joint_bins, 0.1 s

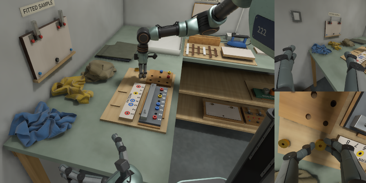R joints -6 49 82 50 -79 -99, 384 -537 59, 0 0 -100, -5 100 0, 22, tips 0 -22 145, 12 17 146, -12 19 147. L joints 5 7 86 91 -51 2, 593 102 229, 63 -77 -7, -77 -63 -5, 126, tips 0 75 145, 12 -74 147, -12 -74 147. Torso joints 855. Base. Camera 525 388 635, -10 -79 -60, -99 11 3

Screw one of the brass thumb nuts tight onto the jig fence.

126 129 142 127 122 125 15 128 128 128 128 128 128 128 128 128 128 128 128 128 128 128 255 128 128 128 128 128 128 128 128 128 128 128 128 128
